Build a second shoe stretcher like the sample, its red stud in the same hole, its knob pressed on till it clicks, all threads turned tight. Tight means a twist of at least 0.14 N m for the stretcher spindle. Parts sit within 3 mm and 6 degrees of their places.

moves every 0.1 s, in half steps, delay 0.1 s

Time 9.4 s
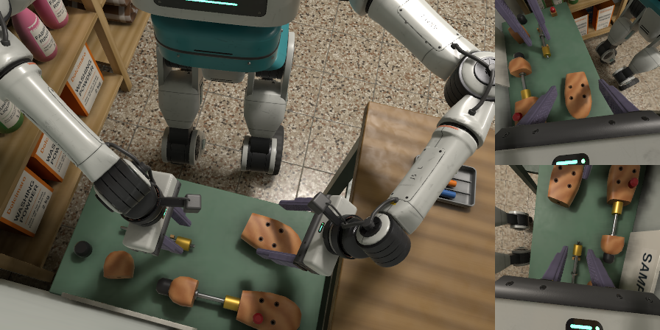C568 R478709295520598495476500403044e415615349 L522708299448582526544500590096e601643343

R498544498 L495544497
R498558498 L495558495
R497558497 L497558497
R498550498 L500550498
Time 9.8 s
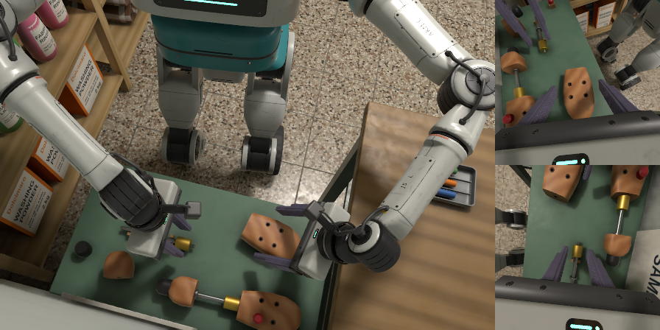C568 R477719295520598495476500403044e416619347 L522718299448582526544499590096e599647342

R500538500e498532490 L500538498
R500520500e493522495 L500520498
Re496508499
hold
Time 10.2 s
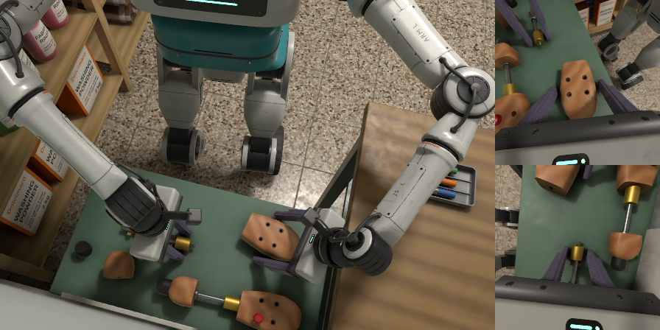C568 R477726295520598495476500403044e415626345 L521724298448582526544500590096e598651341

R502500500500500500460 L500500500498500500460
R500500500500500500460 L500500500500502500460
R500500500500500500460 L500500500500500500460
L500500500500500500500
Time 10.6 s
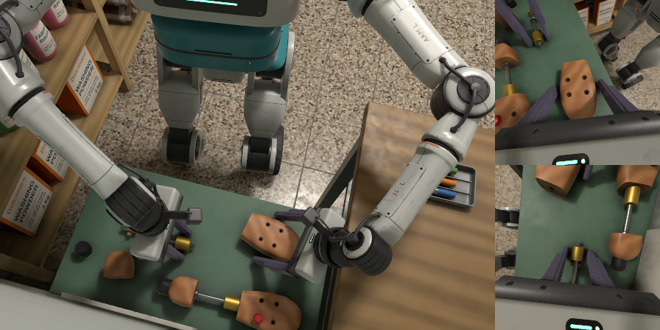C568 R477725295520598495476500403044e415626345 L521724298449582526545500589096e598651341

hold
R500500500500500500474 L500500500500500500460
L500500500500500500490
L500500500500500500490
L500500500500500500490
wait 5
R500482500 L500482500
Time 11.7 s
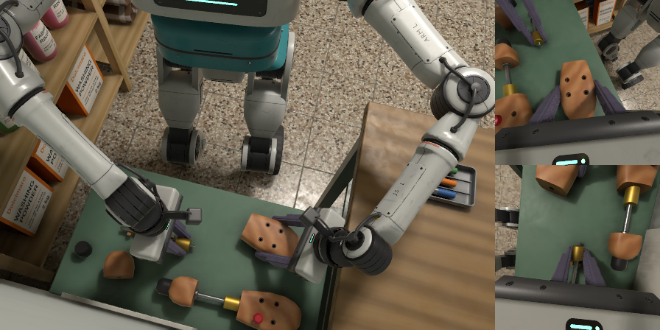C568 R477725295520598495476500403025e415626345 L521724299448582526545500590073e598651341

R500466502496500501500 L494468499502498500500
R495468505483502506500e489462515 L471468500507496496500
R492482508472504510500e488456519 L449480499515494493500e453486472
R492490508469504509500e496456517 L434488496519490492500e435490463
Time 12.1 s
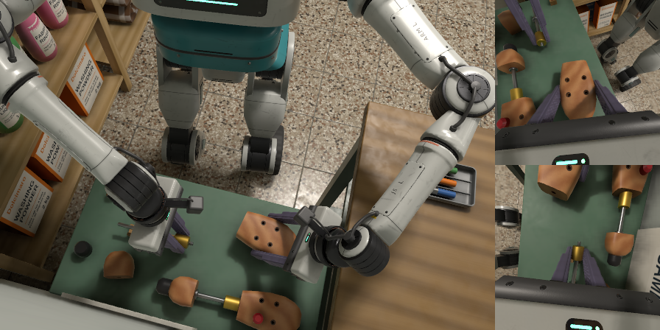C568 R476720296517598486475490404025e414621347 L517719298449582528542495590073e596649340

R492494510469502509500e503460516 L425492496519488492500
R492494512468502511500e509466512 L423494496519488492500
R492494512468502511500e510478506 L425494496519490492500
R490494510467504509500e504494501 L440496497517492494500
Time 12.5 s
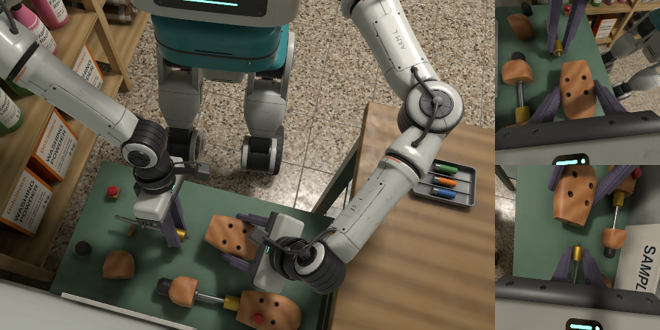C568 R474719298510592462475465410025e414612351 L501717297452580536534479592073e581648332

R490494510467504509500e499510496 L456498497513492495500
R494492510465504510500e497528488 L477498499
R493488508465504510500e500536484
R495488507469502509500e511530485
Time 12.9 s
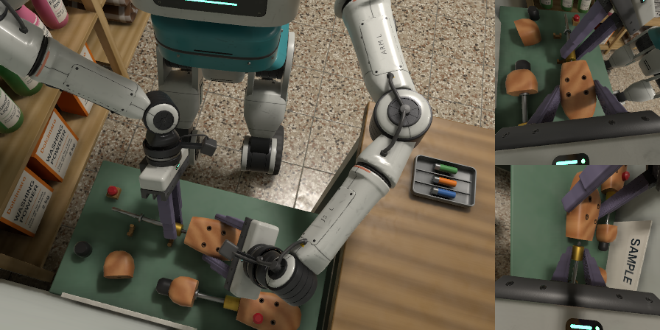C568 R472717300502580440476442422025e414614350 L493717297453578541530471591073e569649329

R495492507475502508500e520520487
R497496505485502505500e519508492 L500498500
hold
R500500500500500500500
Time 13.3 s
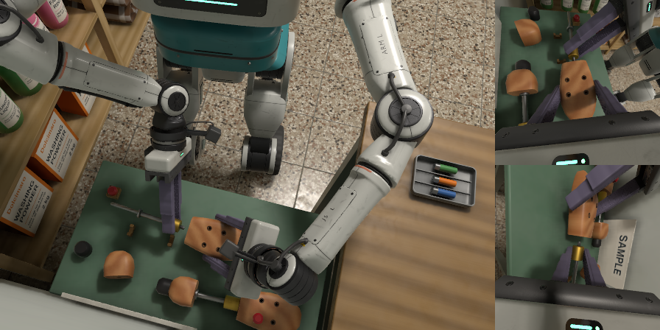C568 R472716302498569428478429433025e417619347 L493717297453578540530471591073e569649329

hold
hold
R508500498500500498500
R515500495
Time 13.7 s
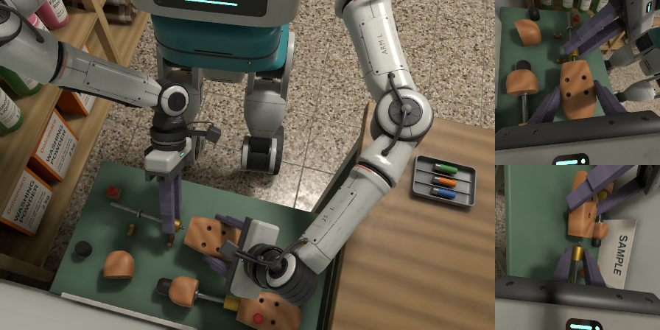C568 R472716301498569428478430433025e417619347 L493717297453578540530471591073e569649329

R517500494
R513500495
R512500497
R512500497502500500500
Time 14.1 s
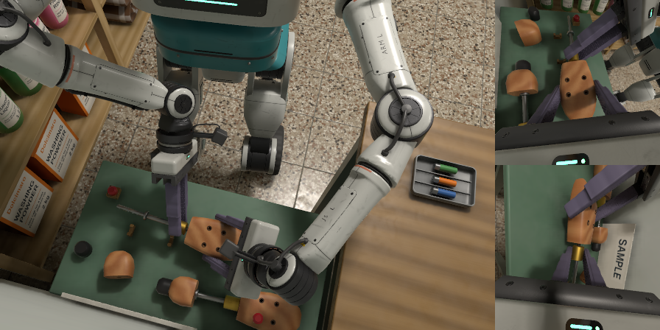C568 R475716300499569428477430433025e419620346 L493717297453579540530471591073e569649329

R508500498513500495500 L500500498493500504500
R504500499528498490500 L498500498485500505500
R502498502534498488500 L496498499481500506500
R503500503534500488500 L496498499481500506500
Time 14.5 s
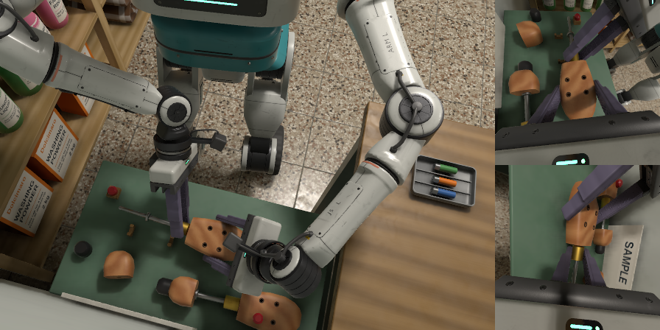C568 R476716300503579439475442423025e416618348 L493717297451580534530479593073e573648330

R505500503534500486500 L498498498481500508500
R505500503534500486500 L498498498481500508500
R504498501534500486500 L498498498481500506500
R504500501534500486500 L498500498481500506500
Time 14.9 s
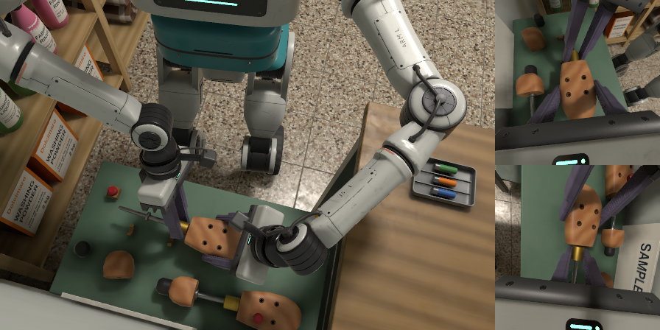C568 R476716301510592462471467410025e409617350 L493717296447582522531495595073e581647332

R504500501534500486500 L498500498481500508500
R505498503534502488500 L498500498483502508500
R505498503534502488500 L498498498483502508500
R505498503534500486500 L498500498481500506500
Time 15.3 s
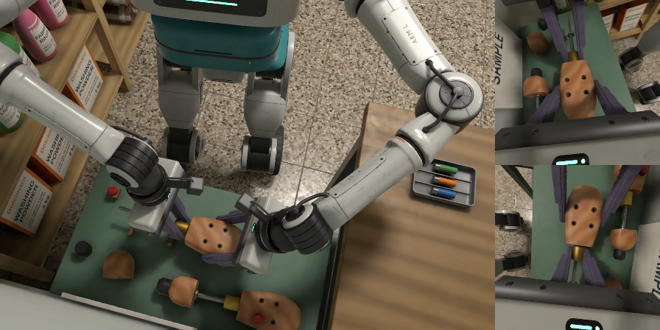C568 R477716301518598489469495405025e406624349 L493717296443581510531510594073e588646335

R501498504534500486500 L498500500481500506500
R499498506534500486500 L498500500483500508500
R497500505534500486500 L500502498483500508500
R495500505532502489500 L502502498483500508500
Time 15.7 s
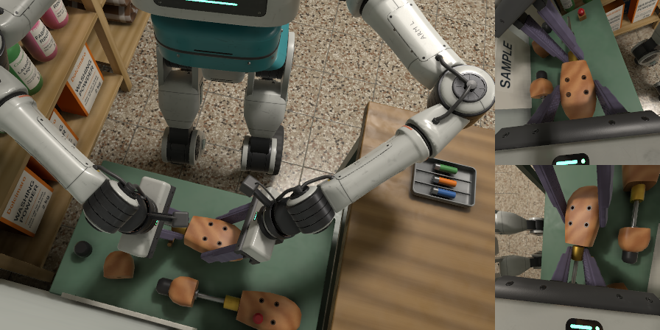C568 R476716302528595515471523407025e407633346 L492717296439579498530526592073e593646338

R495498505521502493500 L502500498491500504500
hold
hold
L505502497500498500500
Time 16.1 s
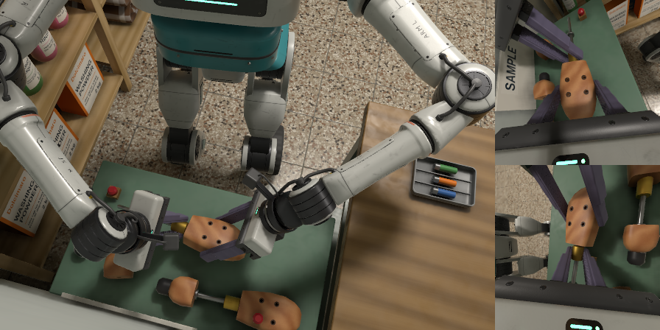C568 R476716303532591527472536411025e411639344 L492717296437577493530532590073e596646340

R496500501500500500514
hold
hold
hold
hold
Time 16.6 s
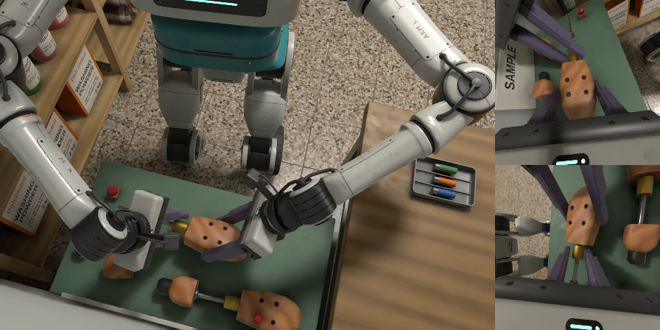C568 R476716303532591527472536411039e411639344 L493717295437578493530532590073e596646340

hold
R502498500498500498500 L502496500
R514490497495506487500 L516484497504500501500e507488503
R525478494492510475500 L531472493506500501500e514484509
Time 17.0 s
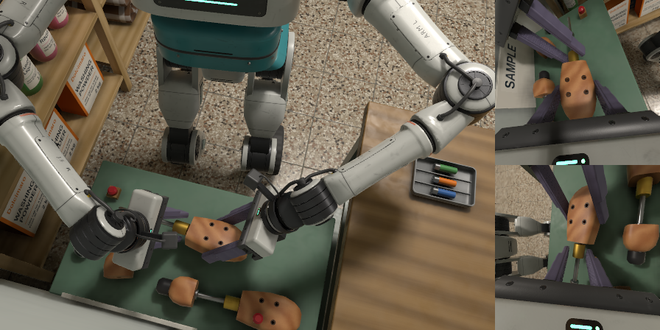C568 R476716303534591526472536411039e411639345 L493717295437578493530532590073e596646340

R529474494489512470500 L537468492508500498500e517492511
R531472491489514468500 L537470492510500498500e512496508
R529472494491514467500 L535472490508500498500e510494506
R527474494491512469500 L533474493508500498500e510490508
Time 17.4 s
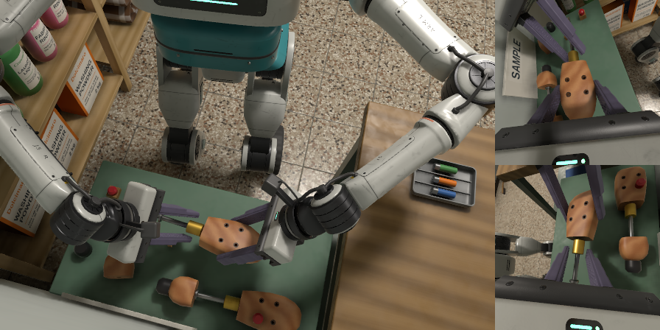C568 R483710301556582515471536411039e401641348 L501710293439579498530526592073e599644342

R525474494489512470500 L533474493508500498500
R525474494489512468500 L533474493510500498500
R523474493489512468500e463528527 L531474491508500498500
R520476496491514469500e467530526 L529476494508500498500
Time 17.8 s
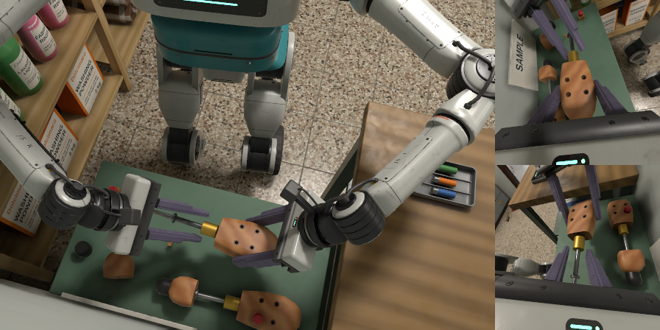C568 R488704300574567503472535411039e391646354 L509705292440580503531519593073e601642343

R520474496491514469500e469536527 L529478494508500498500
R518476496489512468500e472542529 L527478494510500498500
R515478495489512468500e476550530 L525478494510498498500
R513478495491512467500 L525480494508498498500
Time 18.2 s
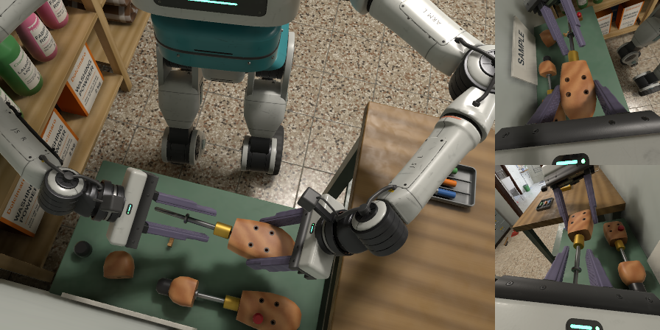C568 R493699299588547490471535411039e384654360 L515700290441581509531512594073e601640343

R512476497491512467500 L525482494508500498500
R510478498489512470500 L523482495508500498500
R507480496489514470500 L519482494507500496500
R507478496491514467500 L519482494507500496500
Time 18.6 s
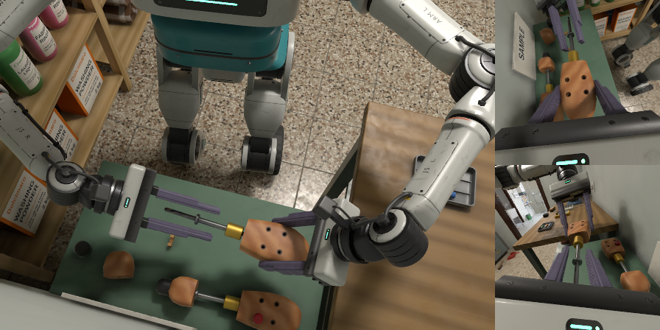C568 R495694298595524479471536411039e381666366 L521696289443581513531506595073e601639343

R506480499491512467500 L520484496508500498500
R504482499482510473500 L518486496508500498500
R502488500450506495500 L510490498
R500496500416502521500
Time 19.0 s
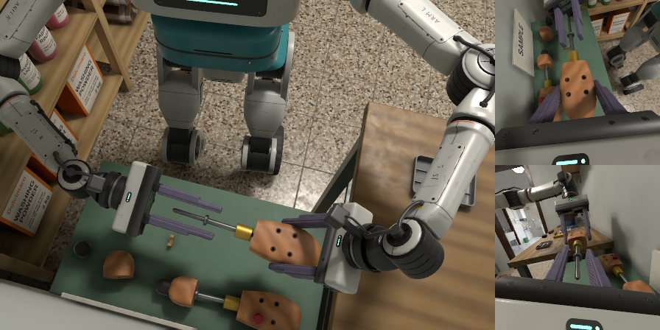C568 R496690297595502470470529409039e383682374 L524693288445581518531500595073e599637342

R500500502401500532500
R500500500397500535500e515526511
R500502500397500535500
R502500500397500535500 L500500500502500502500
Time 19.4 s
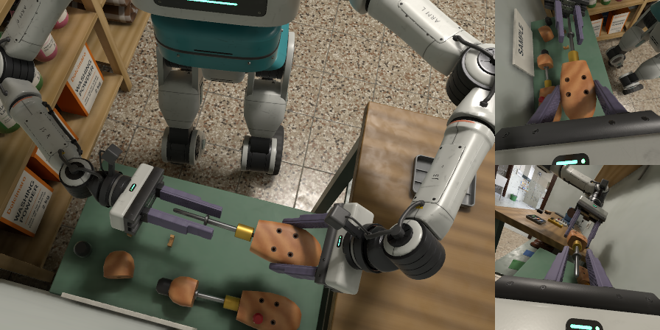C568 R496690297595500469472453416039e386690378 L524693288445582518531500595073e598637342

R500500502397500535500
R500500500405498531500
R500500500441498519500
Re498498498
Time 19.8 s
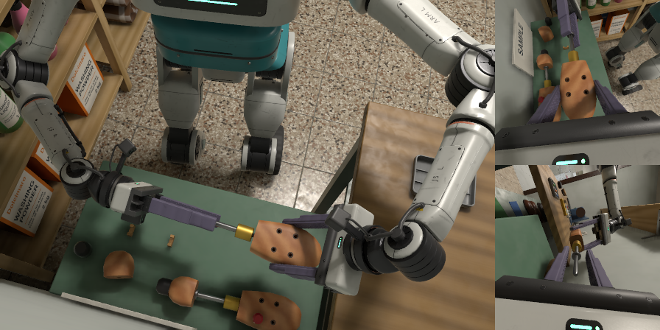C568 R496690297595500469490405470039e391697381 L524693288445581519531499595073e598637341

hold
hold
R500500500500502500461
hold
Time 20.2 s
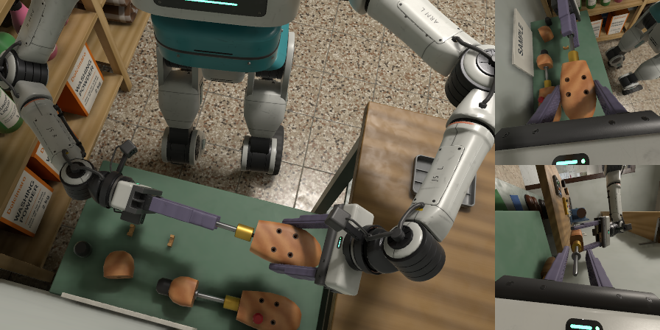C568 R496690297595500469491404473039e391697381 L524693288445581519531499595073e598637341

hold
hold
hold
L500498502
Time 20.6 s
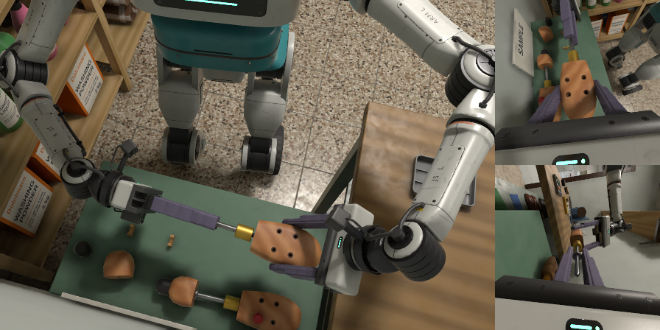C568 R496690298595500469491404473019e390697381 L524693288445581519531499595073e598637341

R500500500508500498500
R500500500544500486500
R500500500584500471500
R500500500601500465500
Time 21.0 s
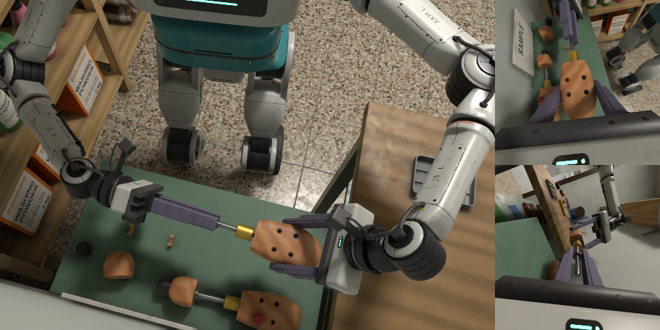C568 R496690298595500469484414452019e390696381 L525693288445581519531499595073e598637342

R500498500603500465500
R500498500603500465500
R500500500603500465500
R500500500605500464500e482466485
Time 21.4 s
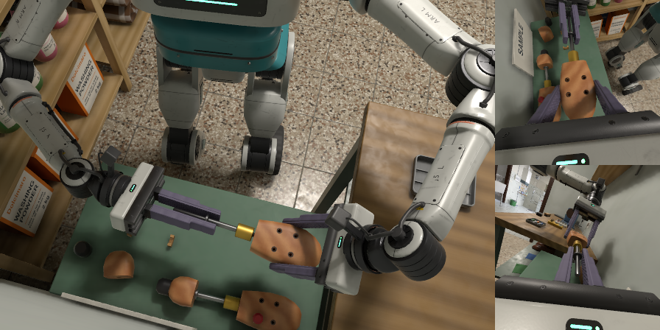C568 R496690298595500469469479407019e386690378 L525693288445581519531499595073e598637341

R500500500605500464500
R500500500603498465500
R500500500603498465500
R500498502603500465500
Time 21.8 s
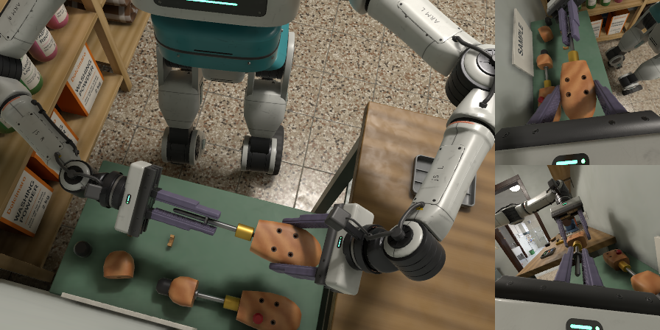C568 R496690297595500469475559423019e383683375 L524693288445581519531499595073e598637341

R500498502603500467500
R500500502605498464500
R500500500605498464500e492464483
R500498500603500465500
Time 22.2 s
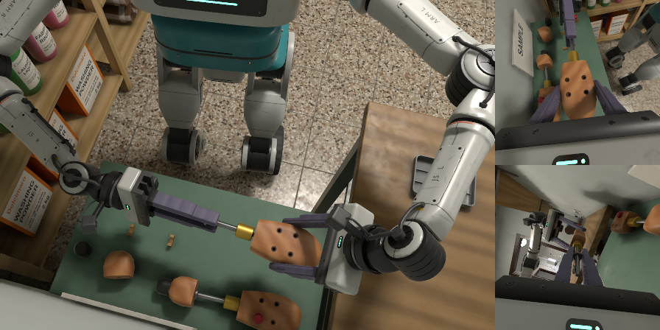C568 R496690298595500469497600491019e381677372 L525693288445581519531499595073e598637341

R500498500603500465500
R500498500603500465500
R500498500603500465500
R500498500603500465500
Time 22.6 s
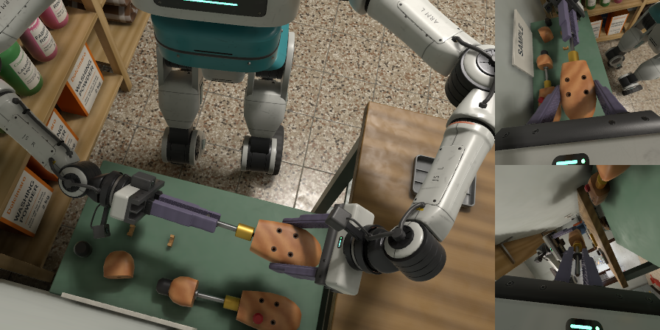C568 R496690297595500469521574564019e380670369 L524693288445581519531499595073e598637341

R500498500603500465500
R500498500603500465500e501464485
R500500500605500464500
R500500500605500464500
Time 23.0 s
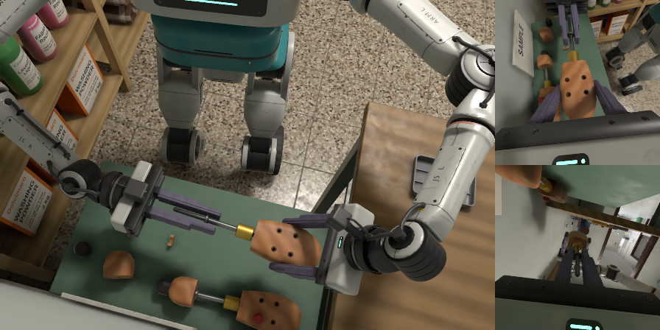C568 R496690298595500469531500595019e380663366 L524692288444581519531499595073e598637341

R500500500603500465500
R500498500603500467500
R500498500603500467500
R498500500603500465500e511466483
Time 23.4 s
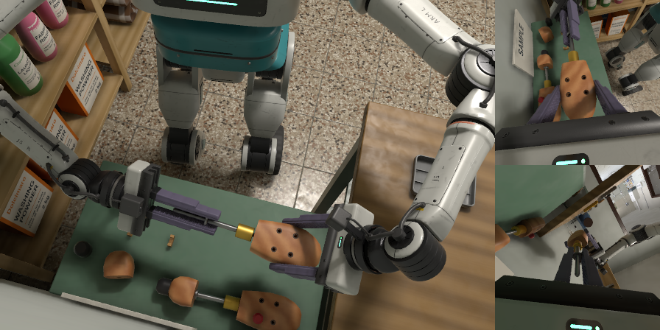C568 R496690297595500469521426564019e381657363 L524693288444581519531499595073e598637341

R498500500597500466500
R498500500561500480500
hold
hold
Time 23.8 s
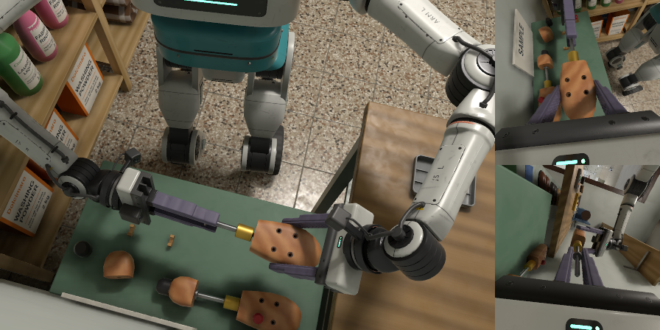C568 R496690298595501469505401513019e383651361 L524693288444581519531499595073e598637342

hold
R500500500500500500511
hold
hold
R498500500
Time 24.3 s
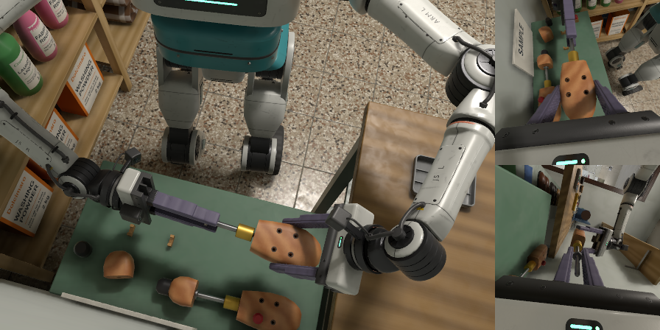C568 R496690297595500469505401513030e383651360 L525693288445581519531499595073e598637342

hold
hold
R500500500477500507500
R500500500435500521500
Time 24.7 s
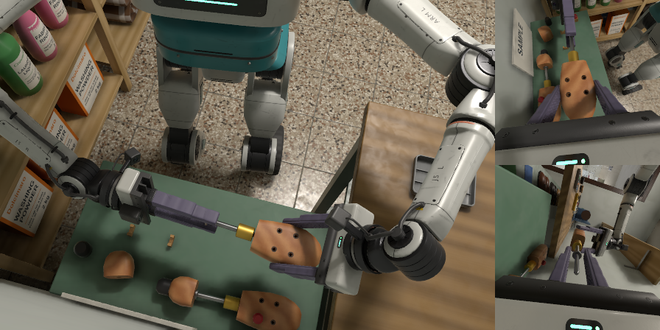C568 R496690298595500469505401515030e383651361 L525693288445581519531499595073e598637341

R500500500406500531500
R500500502399500535500
R500500502399500535500
R500500500397500535500e494522511
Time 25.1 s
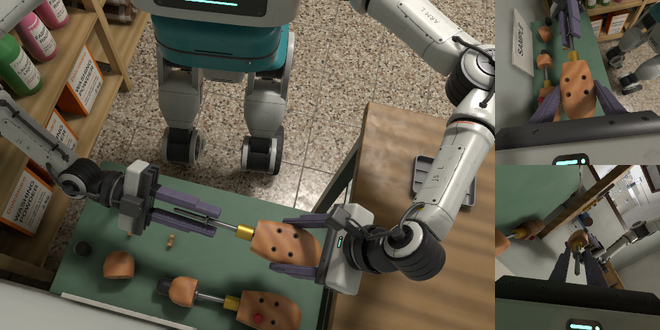C568 R496690298595500469524437574030e381657363 L525693288445581519531499595073e598637341

R500500500397500535500
R500500500399500535500
R500500500399500535500
R500500500399500533500
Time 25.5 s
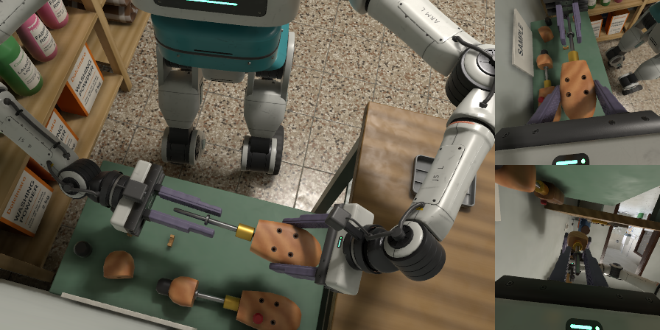C568 R496690298595500469531504595030e380662366 L525693288445581519531499595073e598637341

R500500500399500533500
R498500500399500535500
R500500500399500535500
R500500502399500535500
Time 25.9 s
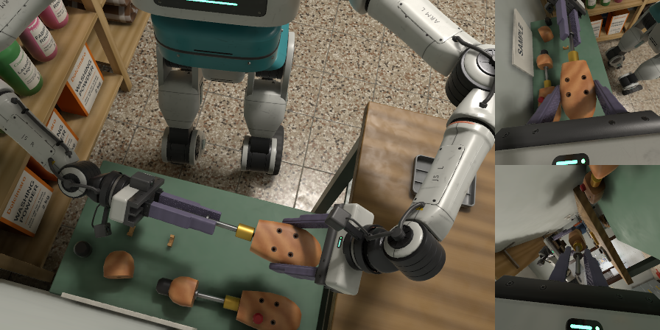C568 R496690297595500469518582555030e380669369 L525693288445581519531499595073e598637341

R500500500399500533500
R500498500397500533500e505526511
R500500500397500535500
R500498502399500535500
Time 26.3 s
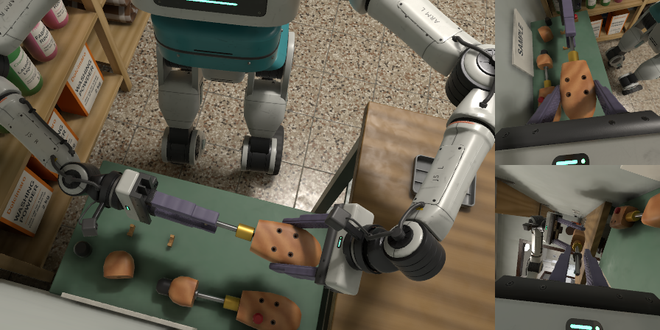C568 R496690297595500469493598480030e381676372 L525693288445581519531499595073e598637341

R500500502399500533500
R502500500399500533500
R500500500399500535500
R500500500399500535500
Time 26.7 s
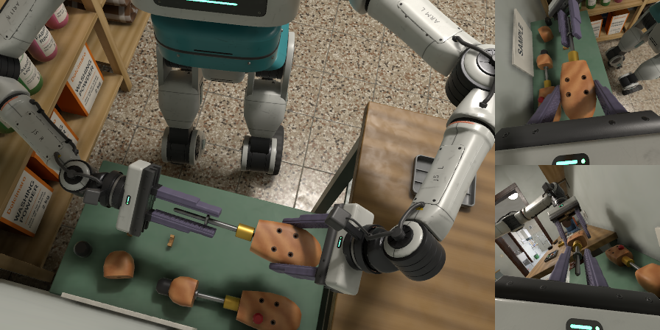C568 R496690297595500469473551418030e382682375 L525693288445581519531499595073e598637341

R500500500399500533500e513526512
R500500500399500533500
R500498500399500535500
R500500502399500535500
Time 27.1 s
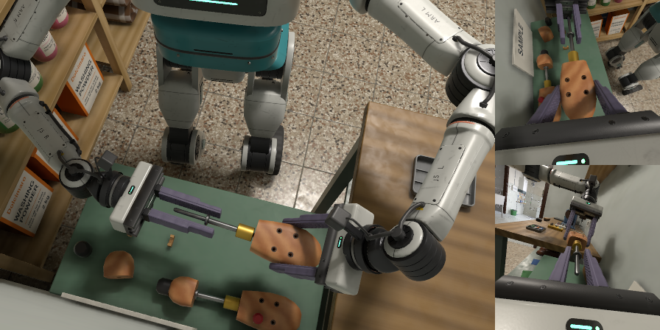C568 R496690297595500469470472409030e385688378 L525693288445581519531499595073e598637341

R500500500422500528500
R500500500462500513500
hold
hold
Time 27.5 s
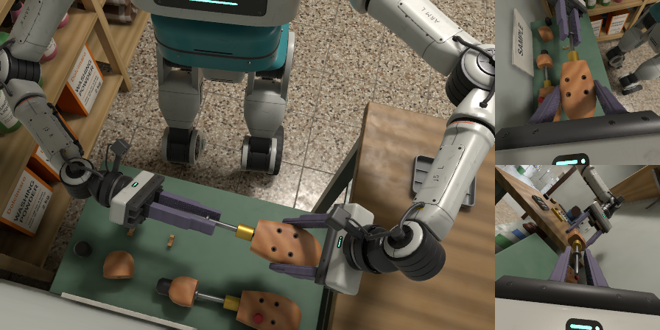C568 R496690297595500469477430432030e388693380 L525693288445581519531499595073e598637341

R500500500502500500470
hold
hold
hold
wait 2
